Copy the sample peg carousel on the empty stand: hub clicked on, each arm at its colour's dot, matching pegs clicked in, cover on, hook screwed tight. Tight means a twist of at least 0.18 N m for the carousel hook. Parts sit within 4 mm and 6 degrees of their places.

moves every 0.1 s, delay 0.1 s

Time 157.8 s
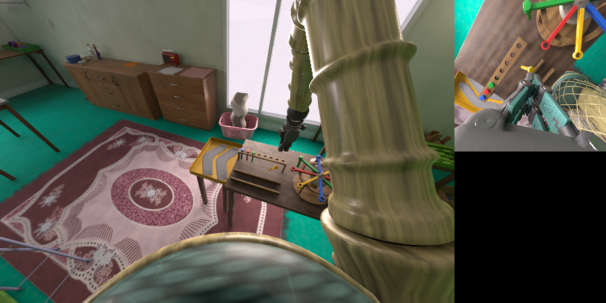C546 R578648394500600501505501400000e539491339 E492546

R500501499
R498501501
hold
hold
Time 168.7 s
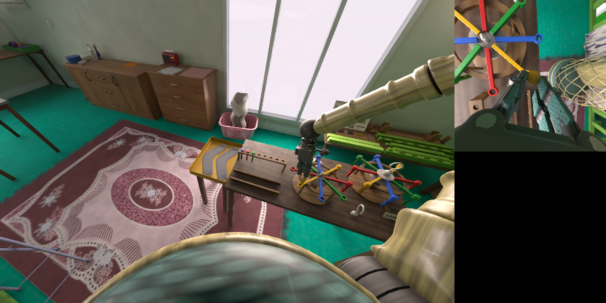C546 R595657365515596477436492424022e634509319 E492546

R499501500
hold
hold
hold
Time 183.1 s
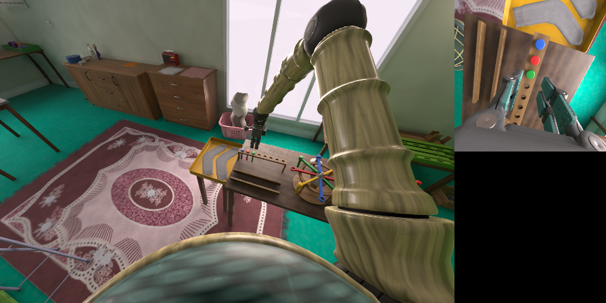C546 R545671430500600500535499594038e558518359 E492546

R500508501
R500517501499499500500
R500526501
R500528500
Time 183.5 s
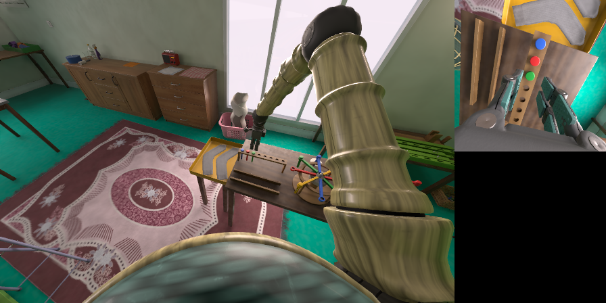C546 R545676430500600499534500594038e558521360 E492546

R500520500
R499511500
R499506499
R500504499
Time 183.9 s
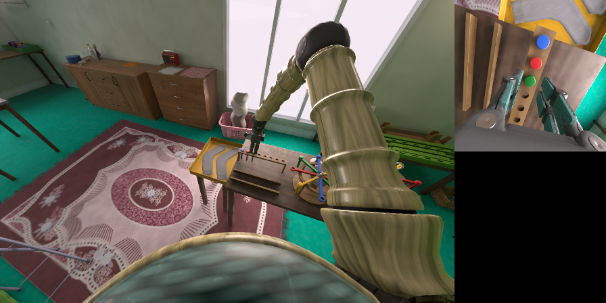C546 R545684430500600499534501594038e558528363 E492546

hold
R500501500
hold
hold
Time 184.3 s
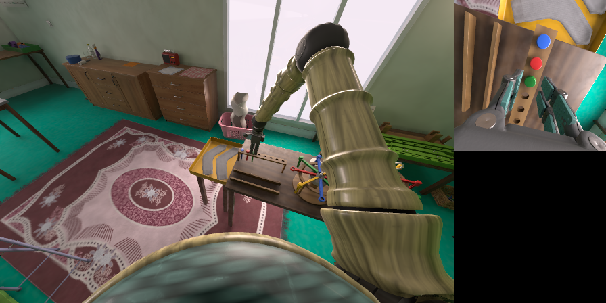C546 R545684430500600500534500594038e558528363 E492546

hold
R499506499501500501500
R499512499
R500514499
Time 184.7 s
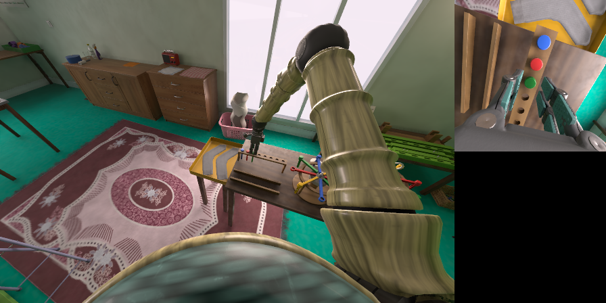C546 R545685430500600500534500594038e558529364 E492546

R500512500500500500462
R499507500
hold
hold
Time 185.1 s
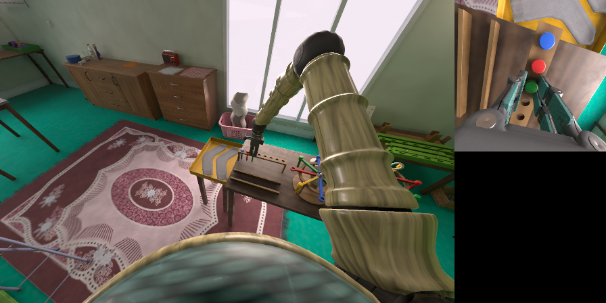C546 R545690430500600500534500594021e558532365 E492546

R500500500
R500493500
R500482499
R500466499
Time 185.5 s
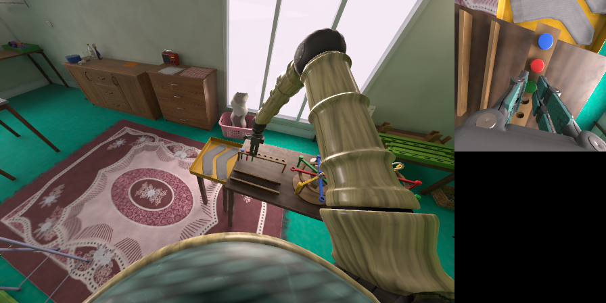C546 R545687430499600500534500594020e558531364 E492546

R500452499
R500443499
R502442497
R511445491499502499500
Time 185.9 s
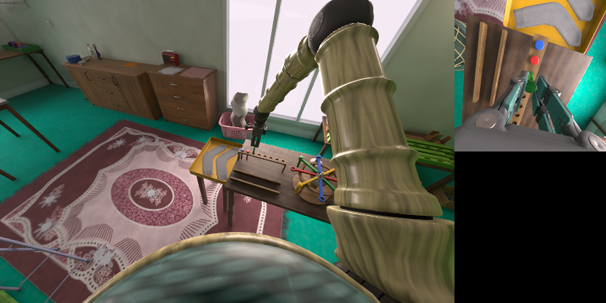C546 R545666429499600501534499594020e560517358 E492546

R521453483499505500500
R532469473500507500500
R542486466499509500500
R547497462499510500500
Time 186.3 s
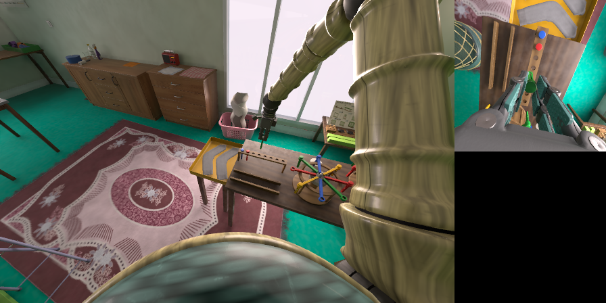C546 R556649421500600501542499591020e566500346 E492546

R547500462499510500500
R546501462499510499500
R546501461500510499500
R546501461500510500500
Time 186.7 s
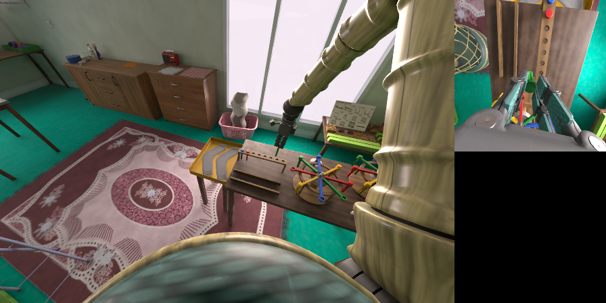C546 R576648404499600501555500584020e577492338 E492546

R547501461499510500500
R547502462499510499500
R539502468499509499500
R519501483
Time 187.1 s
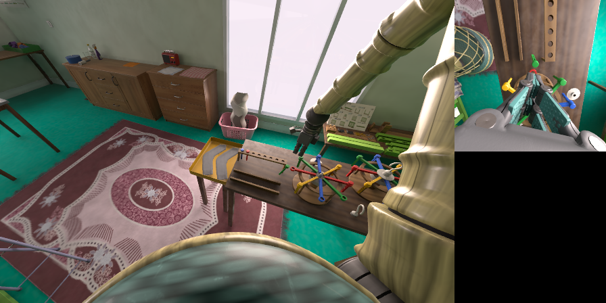C546 R596648387499600501567500574000e589487329 E492546

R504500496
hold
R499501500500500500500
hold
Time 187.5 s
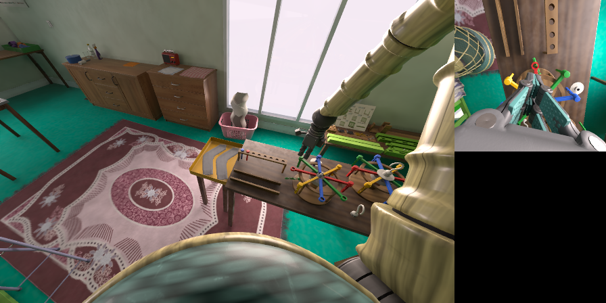C546 R599648385500600500569500573000e592486327 E492546

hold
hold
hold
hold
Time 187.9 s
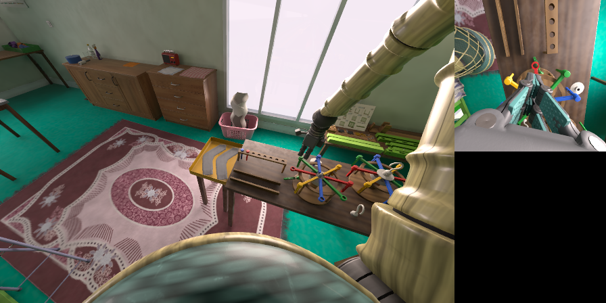C546 R599648385499600501569500573000e593486326 E492546

R495506502498499497524
R489513506496497493500
R479523513492495487500e442517536
R471531516489493482500e432529543
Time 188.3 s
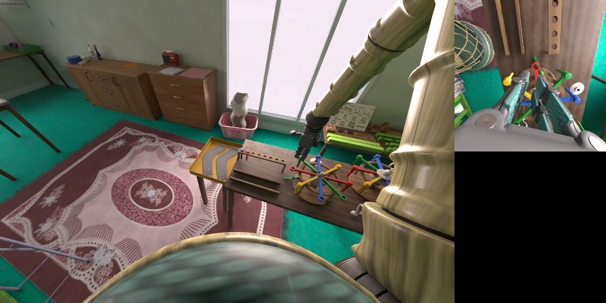C546 R596652387506600496566498575024e584488332 E492546

R468537517487492480500e424540545
R469538517486492480500
R469538517486492481500
R471538516486490481500
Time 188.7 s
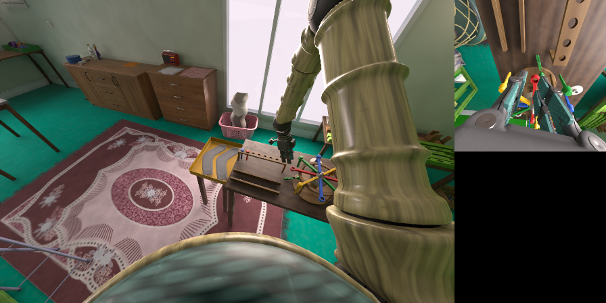C546 R583667394536591479556497583024e553505351 E492546

R481541509489484484500
R494543502492478488500e453546512
R508540494496473492500e459535505
R518536488499471495500
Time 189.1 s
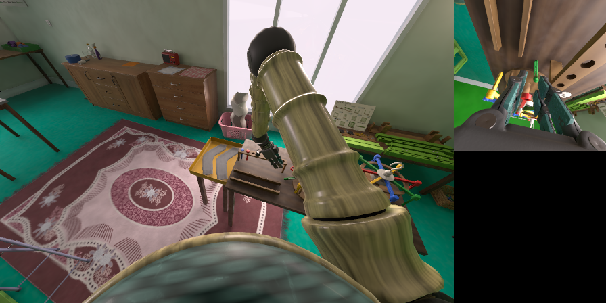C546 R578684397561577479532500595024e526530361 E492546

R522533487500473496500
R522530488500477496500e450539493
R521525493500485498500e474531498
R521522498500492499500e500521505
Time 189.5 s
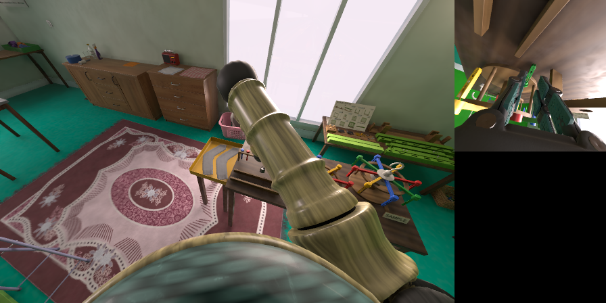C546 R587698393569573502496501600024e506547360 E492546

R519518501e510513507
R515514501e507511505
R508508501e502506502
R503504500e502502501
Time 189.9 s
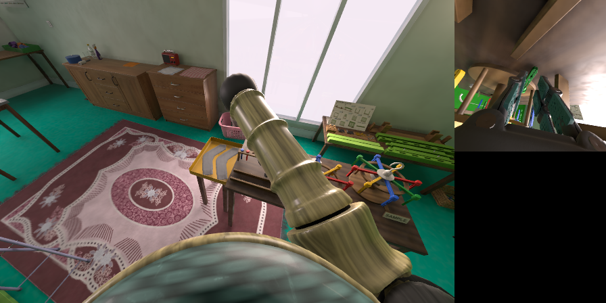C546 R594705393569572505492501600024e507556363 E492546

R502502500
R502502500
R501502500
hold
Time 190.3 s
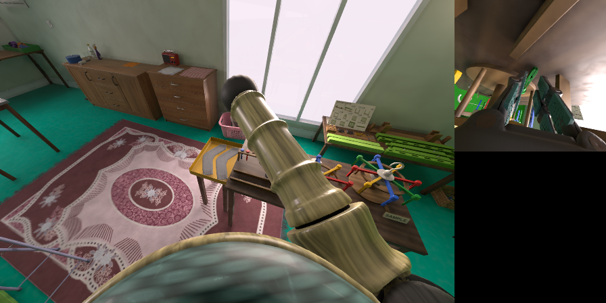C546 R595706393569572505491501600024e508557363 E492546

hold
R504503500
R508505501500501500500
R509507501
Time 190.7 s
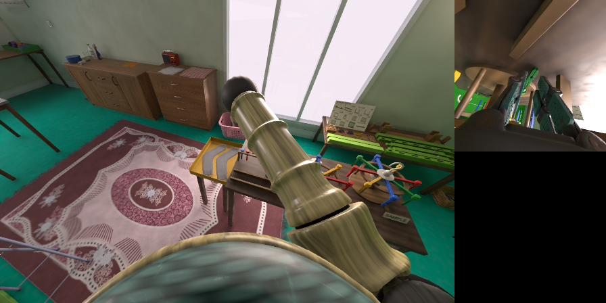C546 R596707393569572505492501600024e508558364 E492546

R510507501500501500500
R508507500501501500500
R506506501
R505506500500500500500
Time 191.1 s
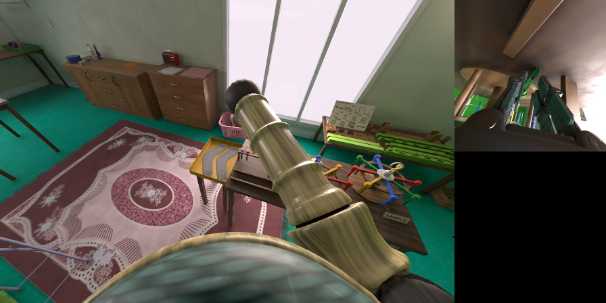C546 R600709394569572504493500600024e511561365 E492546

R504505500500500500476
hold
hold
hold
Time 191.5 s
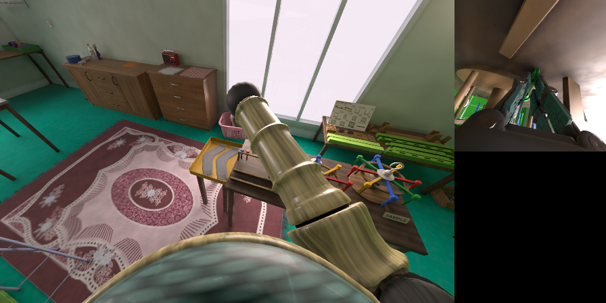C546 R601711394569572504493500600012e512563365 E492546

hold
R497497500
R492493500500499500500
R482490500500498500500
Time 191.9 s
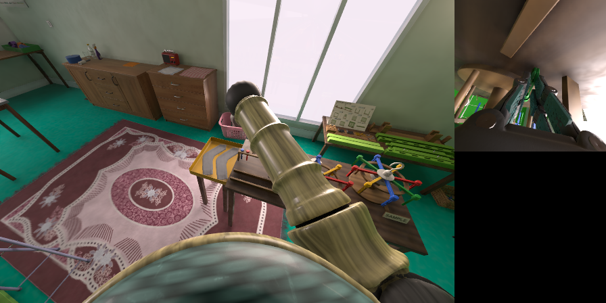C546 R600710394569572505493500600011e511562365 E492546

R473490501500497500500
R470490502500496500500e491478493
R471490502500495500500e503472496
R472490502500496500500e508471497
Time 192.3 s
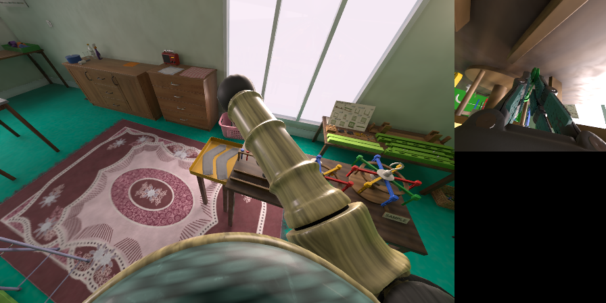C546 R589705394569572509488500599011e506557362 E492546

R472490502500497500500e509472497
R471488503500500502500e511472497
R472487503501504504500e517470498
R477485503502515507500
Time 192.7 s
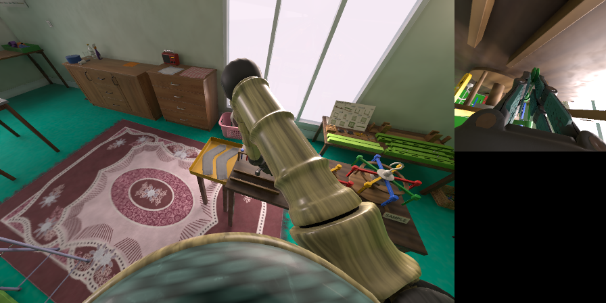C546 R576700396567573511485499599011e509546361 E492546

R482483504503525510500
R486482506502532511500
R487481505501538510500
R489480506500543508500
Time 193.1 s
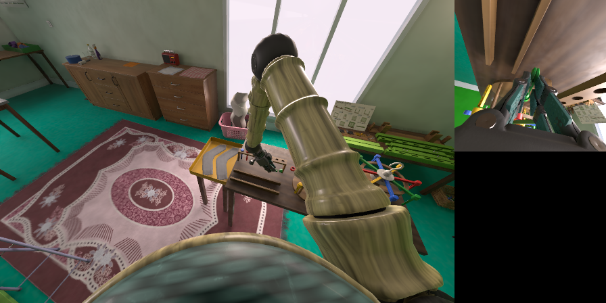C546 R568692397557581490524495597011e529533363 E492546

R492481509499544505500e560497503
R497484512498544503500
R504488516498545502500
R512492521499545502500
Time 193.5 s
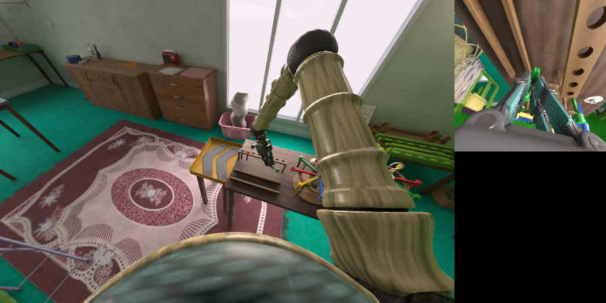C546 R565683402535584459578499562011e554532365 E492546

R519495527499544503500
R525498530498543503500
R527499531495543502500
R526502531493538501500
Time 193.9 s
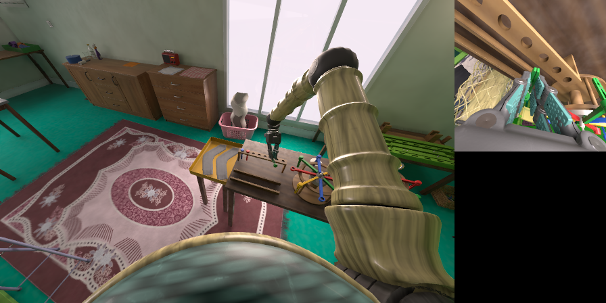C546 R573681413500583444600502502011e572541366 E492546

R522505529493529501500
R515508525495518500500
R510509519498509500500
R505509512
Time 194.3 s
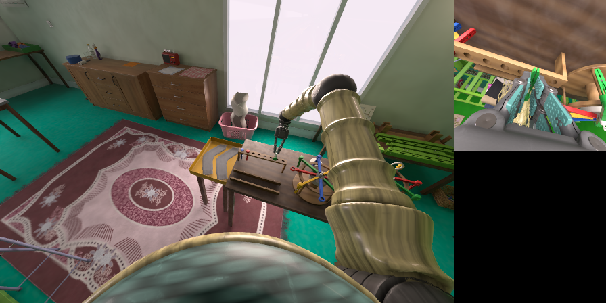C546 R581682425478578441594501466011e583558368 E492546

R502507504
R500505500
hold
R500502500
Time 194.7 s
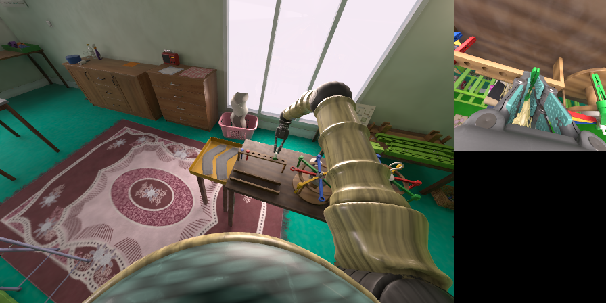C546 R582684428477578441594501465011e583564369 E492546

hold
hold
hold
R498503499500500499500
R498506499501500499500
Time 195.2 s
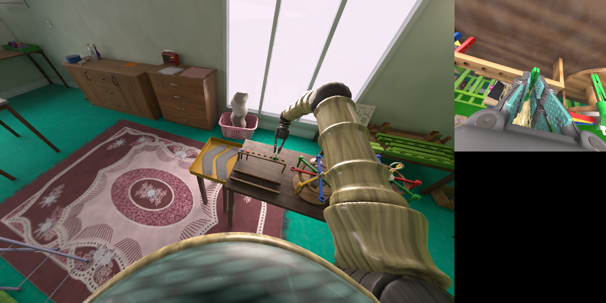C546 R582685428477578442594501465011e583564369 E492546

R497508499501500499500
R498508499501500499500
R498507499
R499505499500500500515
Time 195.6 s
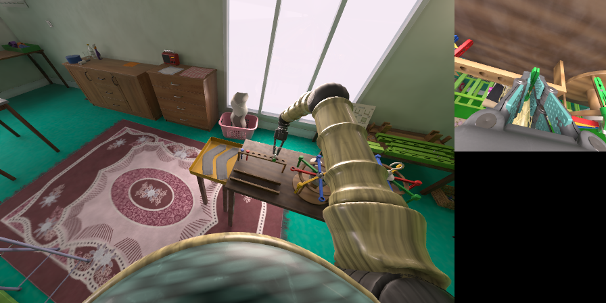C546 R582688427479579442594500465011e582565369 E492546

R500503499
hold
hold
R499499500
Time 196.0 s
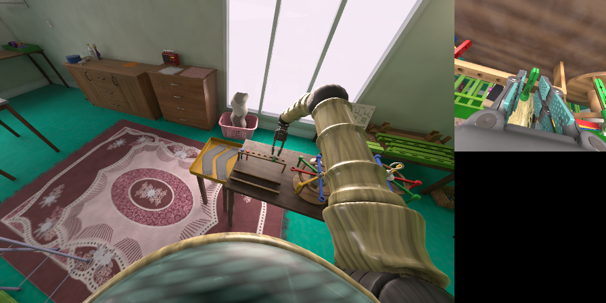C546 R582689427478579442594500465027e582566369 E492546

R500493503
R501486506501498499511
R497482505505488499500
R490482502508475498500
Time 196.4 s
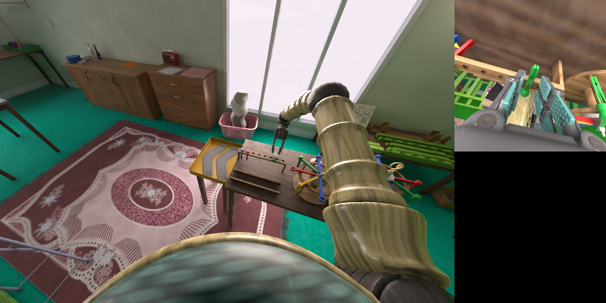C546 R582685429481580443595500468037e582564369 E492546

R484486497507465496500e471462499
R479491493506459495500e461462499
R479495492502456494500e451468499
R480495492498456492500e446474498
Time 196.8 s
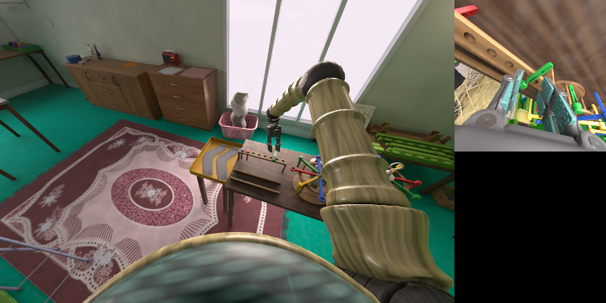C546 R575680427514585450598496521038e570550369 E492546

R480495491495456491500e445479497
R481494489493457490500
R482494486491458489500
R484495483491459488500
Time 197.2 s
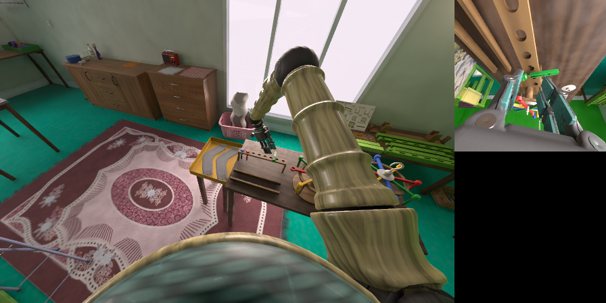C546 R568677423553577465565490576038e547541367 E492546

R488496480492460487500
R491497477494461486500e436481479
R496497475497465486500e444484479
R499498473500468486500e459488482
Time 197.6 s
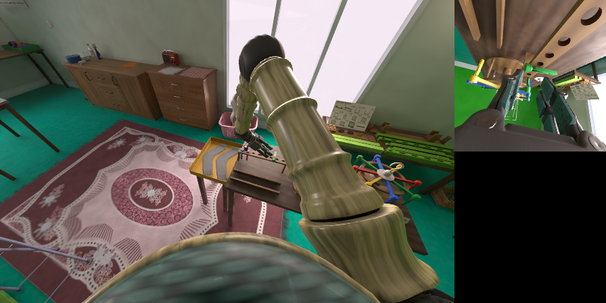C546 R564675414578562497510492599038e521534361 E492546

R501499473501469485500e471494487
R500502472501470483500e460506486
R501505475502471484500e446518483
R502508478502471487500e457524488
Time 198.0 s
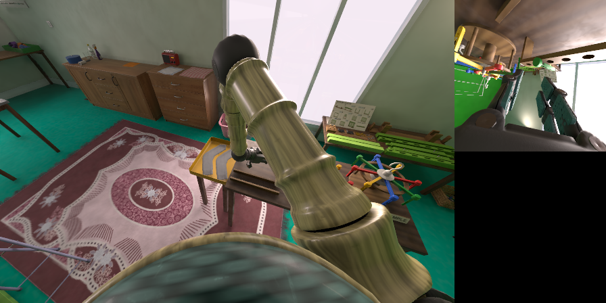C546 R564674403583543536463494593038e504533354 E492546

R505510482502471490500e492521503
R508516486503471493500e522522518
R509520490505471494500e537529526
R508521492508471494500e545541529
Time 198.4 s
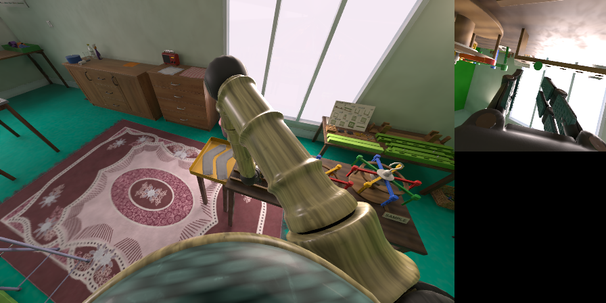C546 R566679396564531570426499568038e498543356 E492546

R507521494510472493500e544549527
R509520504509479494500e530546518
R511519513507487496500
R510514517504494497500
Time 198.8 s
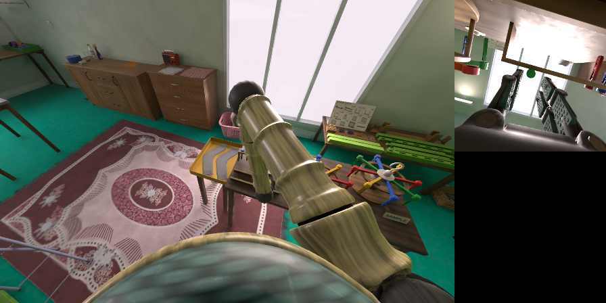C546 R569687396538517591408500538038e514562366 E492546

R506509514
R504504509
R503502505
R502501502500500500500
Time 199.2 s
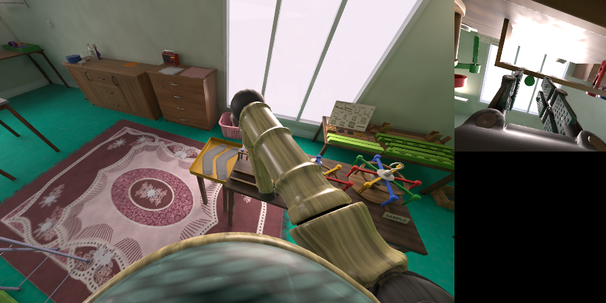C546 R572690402535514593406501535038e516569367 E492546

R500501501
R500501501
hold
hold
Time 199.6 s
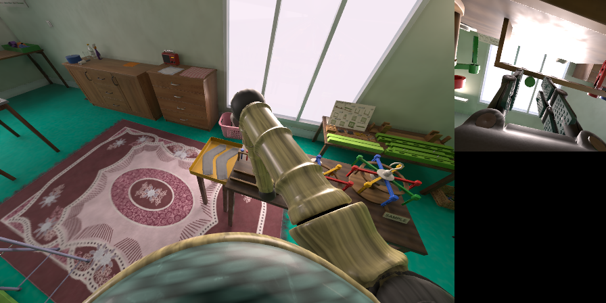C546 R572690402535514593406501535038e516569367 E492546

hold
R501501504501500500500
R503501509
R505501511502501499500
R504502511
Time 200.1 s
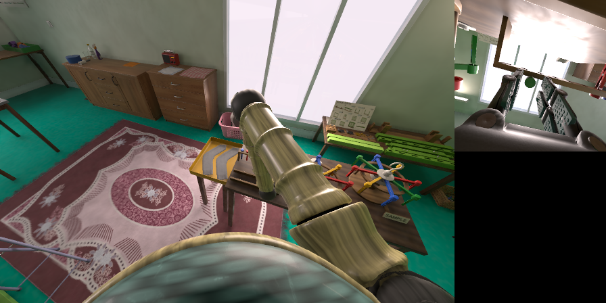C546 R573690404535514593406500535038e517570368 E492546

R503502509
R502501508
R502501504
hold
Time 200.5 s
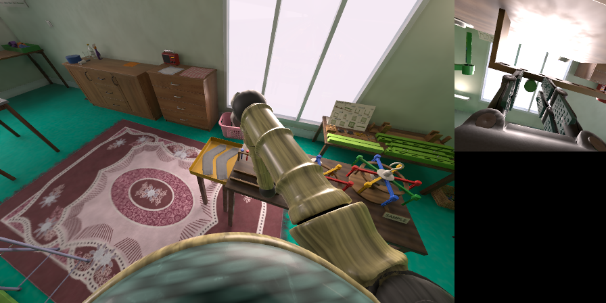C546 R575691409536512593407501536038e518570368 E492546

R500501500
R499501500500500500462
hold
hold
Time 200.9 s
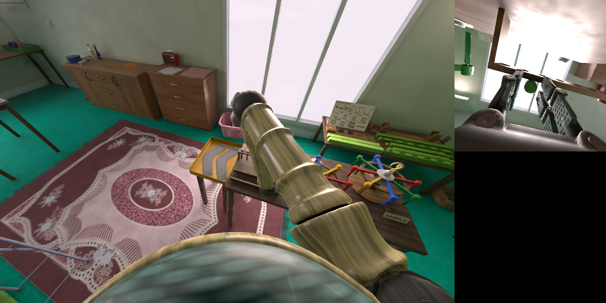C546 R575691409536512593407501536034e518570368 E492546

hold
R500500499e502495500
R500495498e502489500
R499488497e500482499
